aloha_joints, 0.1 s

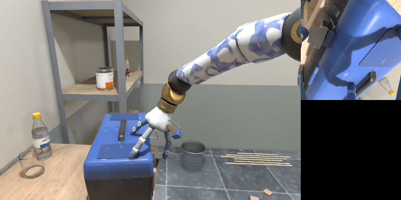R joints -32 14 7 106 28 50 -76, 373 362 1050, -6 44 -90, -13 89 44, 142, tips 0 -80 147, 72 43 145, -71 43 146. Torso joints 524. Camera -167 301 1385, 95 7 -30, 7 -100 0
[-0.550, 0.241, 0.120, 1.846, 0.485, 0.875, -1.335, 1.00, 0.000, -0.080, 0.147, 0.072, 0.043, 0.145, -0.071, 0.043, 0.146, 0.524]

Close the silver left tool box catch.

[-0.560, 0.255, 0.119, 1.839, 0.468, 0.876, -1.317, 0.90, 0.000, -0.064, 0.151, 0.071, 0.041, 0.147, -0.071, 0.040, 0.147, 0.524]
